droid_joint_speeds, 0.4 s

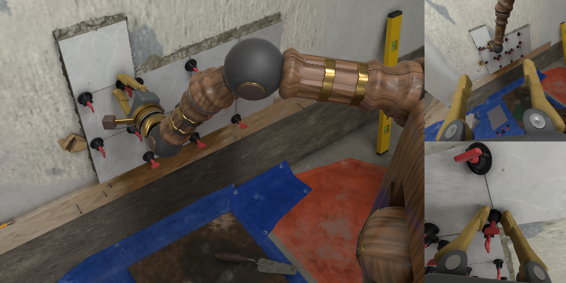R joints 104 -7 -13 74 -123 -61 -78, 675 -404 727, 70 -71 0, -32 -32 89, 24. L joints 131 40 9 136 93 -55 -14, 378 101 795, 40 -92 -7, -92 -39 -7, 100. Torso joints 156. Camera 303 345 1373, 15 -68 -72, -98 -20 0

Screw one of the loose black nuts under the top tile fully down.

[0.03, -0.02, 0.01, 0.05, 0.00, -0.02, 0.02, 0.90, 0.00, 0.00, 0.00, 0.00, 0.00, 0.00, 0.00, 0.00, 0.000]
